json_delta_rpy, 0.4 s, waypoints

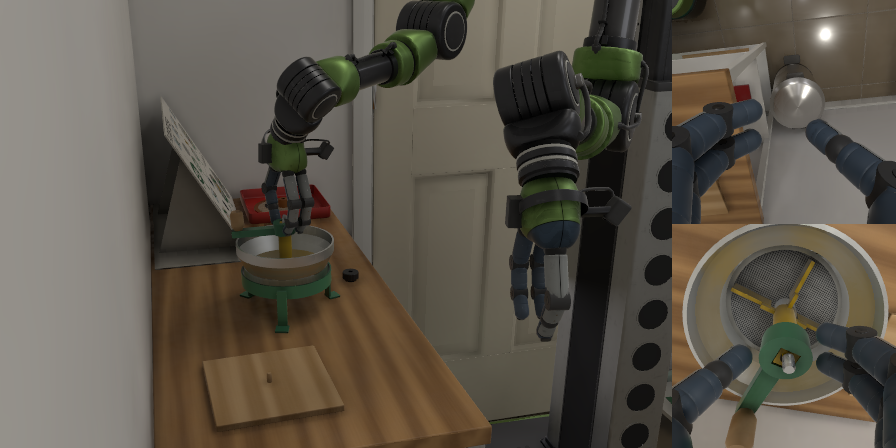R 585 102 157, 5 4 -100, -36 93 2, 44, tips 0 -31 145, 12 30 146, -12 30 147. L 383 611 209, 0 0 -100, 17 99 0, 30, tips 0 24 146, 12 -23 147, -12 -23 147. Base. Camera 737 1267 569, -19 -92 -34, -98 20 -1

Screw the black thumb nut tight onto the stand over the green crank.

{"right": {"position": {"x": -20.5, "y": -13.6, "z": 59.3}, "rotation": {"roll": -0.4, "pitch": 0.6, "yaw": 3.6}, "thumb": {"thumb_x": 0.0, "thumb_y": -0.1, "thumb_z": 0.0}, "index": {"index_x": 0.0, "index_y": 0.2, "index_z": -0.1}, "middle": {"middle_x": 0.0, "middle_y": 0.6, "middle_z": -0.1}}, "left": {"position": {"x": 0.1, "y": 0.0, "z": 0.0}, "grip": 0.24, "index": {"index_x": 0.0, "index_y": -0.3, "index_z": -0.1}, "middle": {"middle_x": 0.0, "middle_y": -0.1, "middle_z": -0.1}}, "base": {"forward": 0.0, "left": 0.2, "turn_left": 0.0}}
